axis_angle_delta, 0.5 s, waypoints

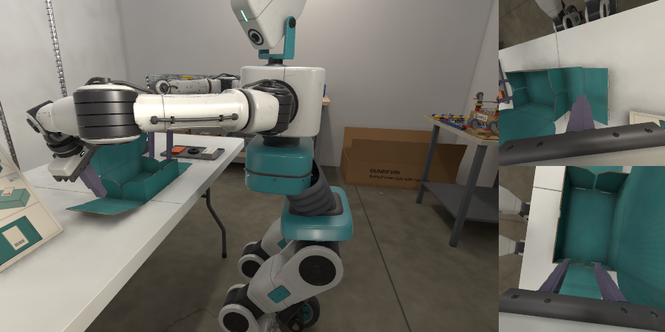R 521 -123 820, 0 18 -98, 100 0 0, 62. L 525 214 813, 2 -45 -89, -9 89 -45, 0. Base. Camera -34 842 1157, 19 -92 -33, -98 -21 2

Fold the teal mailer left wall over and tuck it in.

right position: 0.2 -0.1 -1.6; rotation: -0.89 0.11 -0.45 0.5; gripper: 6.4
left position: -0.9 8.0 -3.1; rotation: 0.41 0.41 0.82 16.6; gripper: 0.0
